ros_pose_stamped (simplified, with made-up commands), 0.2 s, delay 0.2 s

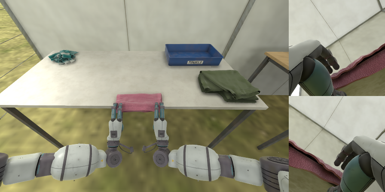R 652 -79 -5, 100 -2 0, 0 1 100, 58, tips 21 19 153, 30 97 155, 5 98 155. L 651 144 -10, 100 -1 0, 0 0 -100, 60, tips 21 -18 153, 30 -98 155, 5 -99 155. Base. Head 0 46. Camera 231 0 544, 70 0 -72, 0 -100 0
right_pose: {position: {x: 0.6521, y: -0.0785, z: -0.0046}, orientation: {x: 0.503, y: 0.494, z: 0.493, w: 0.509}}
right_gripper: {position: 0.0583}
right_thumb: {thumb_x: 0.0212, thumb_y: 0.0186, thumb_z: 0.1531}
right_index: {index_x: 0.0302, index_y: 0.0967, index_z: 0.1546}
right_middle: {middle_x: 0.0053, middle_y: 0.0979, middle_z: 0.1545}
left_pose: {position: {x: 0.6510, y: 0.1443, z: -0.0097}, orientation: {x: -0.498, y: 0.504, z: -0.499, w: 0.499}}
left_gripper: {position: 0.0604}
left_thumb: {thumb_x: 0.0214, thumb_y: -0.0176, thumb_z: 0.1531}
left_index: {index_x: 0.0300, index_y: -0.0980, index_z: 0.1545}
left_middle: {middle_x: 0.0053, middle_y: -0.0988, middle_z: 0.1548}
base: {forward: 0.0000, left: 0.0000, turn_left: 0.000}
head: {pan: 0.000, tilt: 0.801}

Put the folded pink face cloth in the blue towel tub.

right_pose: {position: {x: 0.6555, y: -0.0787, z: -0.0019}, orientation: {x: 0.504, y: 0.495, z: 0.493, w: 0.508}}
right_gripper: {position: 0.0542}
right_thumb: {thumb_x: 0.0212, thumb_y: 0.0225, thumb_z: 0.1531}
right_index: {index_x: 0.0302, index_y: 0.0947, index_z: 0.1546}
right_middle: {middle_x: 0.0053, middle_y: 0.0958, middle_z: 0.1545}
left_pose: {position: {x: 0.6559, y: 0.1442, z: -0.0056}, orientation: {x: -0.499, y: 0.504, z: -0.498, w: 0.498}}
left_gripper: {position: 0.0577}
left_thumb: {thumb_x: 0.0214, thumb_y: -0.0185, thumb_z: 0.1531}
left_index: {index_x: 0.0300, index_y: -0.0970, index_z: 0.1545}
left_middle: {middle_x: 0.0053, middle_y: -0.0967, middle_z: 0.1548}
base: {forward: 0.0001, left: 0.0000, turn_left: 0.000}
head: {pan: 0.002, tilt: 0.801}
